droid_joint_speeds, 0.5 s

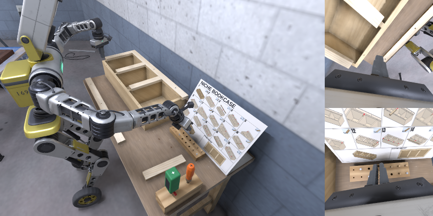R joints 83 53 -94 66 82 -47 -2, 635 -402 110, 54 1 -84, 28 -95 16, 6. L joints 96 75 -76 125 103 -106 -3, 330 299 254, -1 0 -100, -82 -57 1, 0. Torso joints 353. Base. Camera 267 -936 810, 29 69 -66, 93 -38 1

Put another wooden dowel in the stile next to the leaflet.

[0.14, 0.08, -0.18, 0.40, -0.27, 0.19, -0.79, 1.00, 0.02, -0.01, 0.01, -0.01, 0.02, -0.02, 0.00, 1.00, -0.009, 0.000, 0.000, 0.000]
